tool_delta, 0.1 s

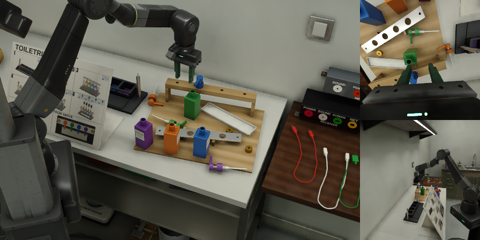R 25 1069 1405, 0 100 0, -87 0 49, 45. Base. Camera 2095, 1 67 74, 100 -1 0

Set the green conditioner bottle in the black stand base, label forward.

R502472499500500502500 B500500500
